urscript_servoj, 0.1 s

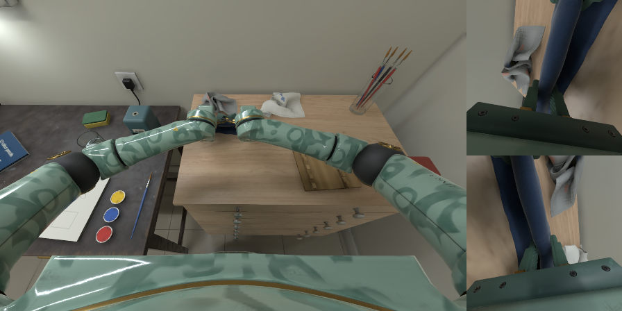R joints 61 17 -78 89 38 -89 12, 592 -46 851, 71 0 -71, 71 0 71, 24. L joints 58 23 -74 93 36 -87 6, 595 84 852, 72 0 -70, -70 1 -72, 21. Torso joints 318. Base. Head 0 58. Camera 143 0 1339, 53 0 -85, 0 -100 0
servoj([1.0690, 0.2952, -1.3662, 1.5585, 0.6675, -1.5546, 0.2029]) # right
rq_move(200) # right
servoj([1.0083, 0.3956, -1.2878, 1.6307, 0.6238, -1.5101, 0.1096]) # left
rq_move(207) # left
set_torso([0.318])
set_base([0.000, 0.000, 0.0000])
set_head([0.0007, 1.0127])

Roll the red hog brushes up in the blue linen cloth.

servoj([1.0323, 0.3086, -1.4040, 1.5890, 0.4900, -1.5279, 0.2767]) # right
rq_move(206) # right
servoj([0.9648, 0.4090, -1.3169, 1.6581, 0.4344, -1.4675, 0.1825]) # left
rq_move(212) # left
set_base([0.000, 0.000, -0.0002])
